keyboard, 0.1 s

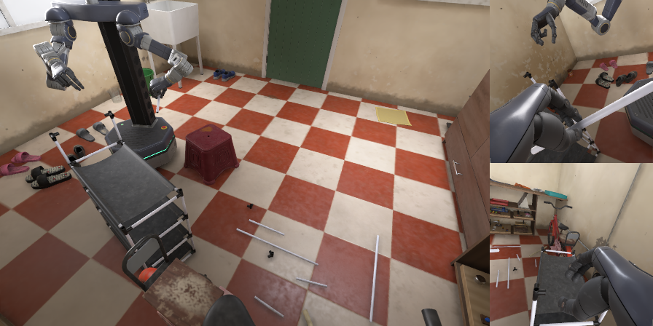R -787 517 1115, 54 84 -8, 38 -33 -86, 32, tips 15 23 125, 23 70 125, 6 70 125, -10 40 66, -21 39 59. L -452 601 1193, -28 94 22, 94 22 24, 7, tips 15 -33 125, 25 -54 126, 7 -55 125, -10 -43 56, -22 -41 51. Base. Camera 1392, 1 67 74, 100 -1 0

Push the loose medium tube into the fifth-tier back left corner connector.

R> a5 r4 w2 l2 L> a10 r12 w3 i2 q1 j3 x7
